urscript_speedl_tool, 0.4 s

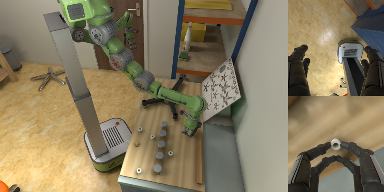R 255 939 647, 1 100 0, 71 0 70, 18, tips 18 -17 146, 18 17 146, -18 6 143, -18 -6 143. L -141 827 1489, 0 100 0, 48 0 -88, 126, tips 18 74 147, 18 -74 147, -18 -74 147, -18 74 147. Base. Camera 991, -1 70 72, 100 2 0

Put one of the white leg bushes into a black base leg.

speedl(in_tool([0.134, 0.054, -0.164, 0.01, 0.01, -0.14]), a=5) # right
rq_move(249) # right
set_thumb([0.000, 0.000, 0.000]) # right
set_index([0.000, 0.000, 0.000]) # right
set_middle([0.000, 0.000, 0.000]) # right
set_ring([0.000, 0.000, 0.000]) # right
speedl(in_tool([0.000, 0.000, 0.000, 0.00, 0.00, 0.00]), a=5) # left
rq_move(0) # left
set_thumb([0.000, 0.000, 0.000]) # left
set_index([0.000, 0.000, 0.000]) # left
set_middle([0.000, 0.000, 0.000]) # left
set_ring([0.000, 0.000, 0.000]) # left
set_base([0.000, 0.000, 0.000])
